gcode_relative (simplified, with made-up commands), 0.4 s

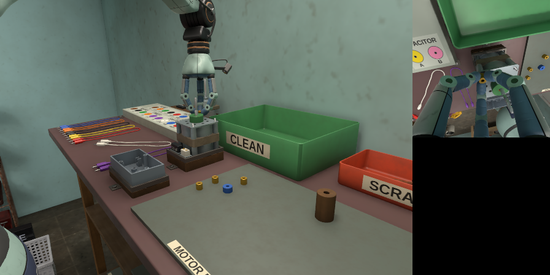R 531 213 123, -12 -12 -98, -62 -76 17, 8, tips 0 -10 145, 11 8 146, -11 7 147. Base. Camera 93 -427 300, 55 77 -31, 80 -59 -5

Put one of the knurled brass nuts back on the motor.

G91 G1 X-0.7 Y-1.2 Z0.0 A-2.3 B0.6 C-7.1 S8.2
M100 (thumb) -1.0 -9.3 3.8
M100 (index) 14.3 7.5 7.7
M100 (middle) -13.1 7.8 6.8
